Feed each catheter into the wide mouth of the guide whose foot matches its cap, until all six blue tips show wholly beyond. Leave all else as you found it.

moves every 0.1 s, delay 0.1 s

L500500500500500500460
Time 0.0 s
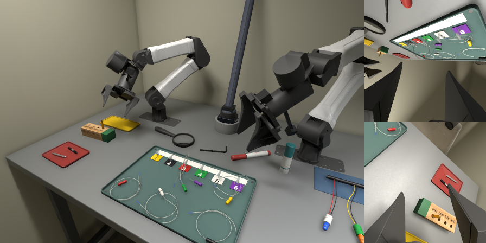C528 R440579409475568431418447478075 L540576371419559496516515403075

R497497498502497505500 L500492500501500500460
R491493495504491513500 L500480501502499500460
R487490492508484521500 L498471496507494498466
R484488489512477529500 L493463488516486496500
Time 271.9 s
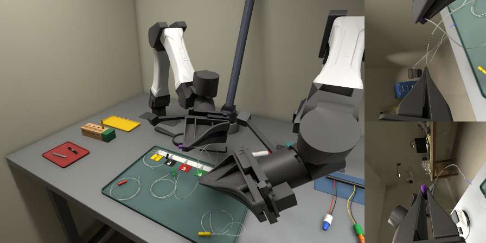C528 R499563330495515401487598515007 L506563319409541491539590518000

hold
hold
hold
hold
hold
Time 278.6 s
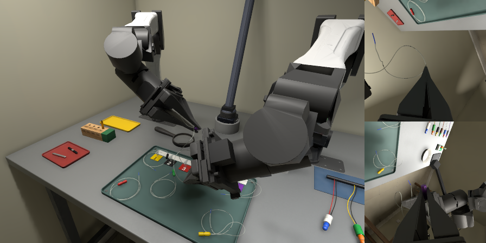C528 R506558343571553454566426516007 L500568322414545522506552415000

hold
hold
hold
hold
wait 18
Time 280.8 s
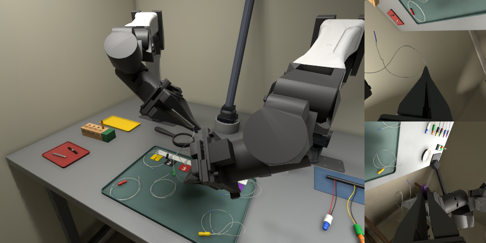C528 R506558343571553454566426516007 L500568322414545522506552415000

hold
hold
hold
hold
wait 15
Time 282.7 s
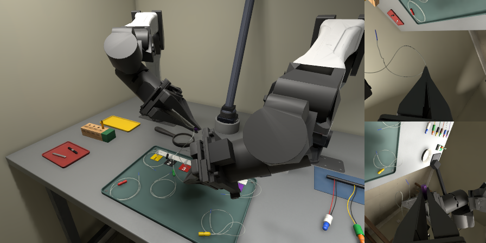C528 R506558343571553454566426516007 L500568322414545522506552415000

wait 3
R499501497500502499500 L501489503500495502500
R496495497498505501500 L502488506505488501500
R495495496499506501500 L503487509510482501500
R494496496499507501500 L502484510513478501500
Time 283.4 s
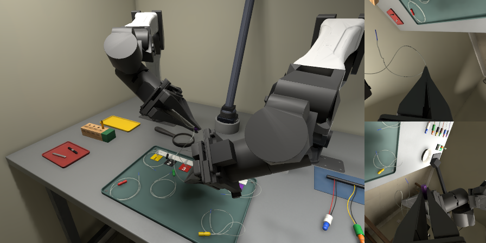C528 R506558343571553453565426515007 L501568323413546520510555417000

R494497497500508501500 L499481508514475503500
R494497497500508500500 L497479507515472504500
R495496498500508500500 L497479507516470504500
R495493497500508499500 L497479507518468504500
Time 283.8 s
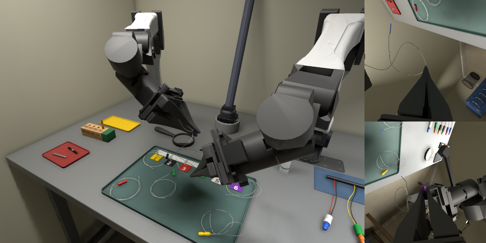C528 R505560342569555452566426510007 L503567327411545509527567431000

R495491497499508499500 L497478506519467505500
R495491497499508499500 L498479505520466505500
R494492498499508499500 L498480505520466505500
R494492498500508499500 L499481505521466504500
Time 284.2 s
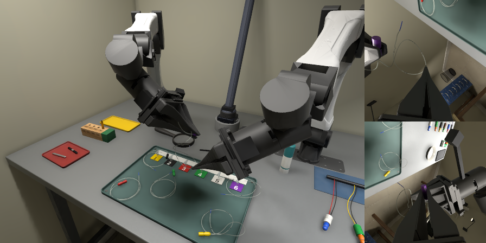C528 R505561342568555451565424505007 L504565331411545493543578454000

R494492497500508499500 L501485506522466503500
R494492497500509499500 L504489507522466501500
R494492497 L505491506522467501500
R494493497499508499500 L505493505521469501500
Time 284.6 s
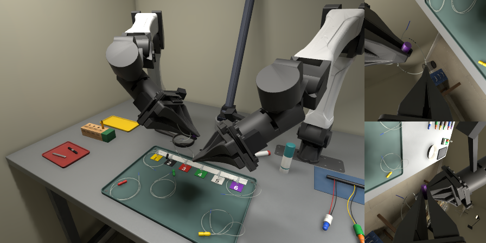C528 R505562342566556450564423499007 L504562334415548478551584483000

R494492496499508500500 L506495504520471501500
R494491496 L508498504519474500500
R494490497498506500500 L509502504515480499500
hold
